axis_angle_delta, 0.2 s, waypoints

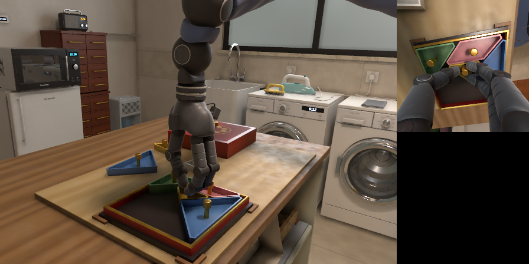R 704 66 67, -1 1 -100, -95 31 1, 13, tips 0 -18 177, 15 16 178, -15 19 179. Camera 398 580 352, 47 -84 -28, -87 -49 3

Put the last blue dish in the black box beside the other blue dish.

position: 0.0 0.0 0.0; gripper: 1.8; thumb: 0.0 -0.3 0.0; index: 0.0 0.4 0.0; middle: 0.0 0.1 0.0
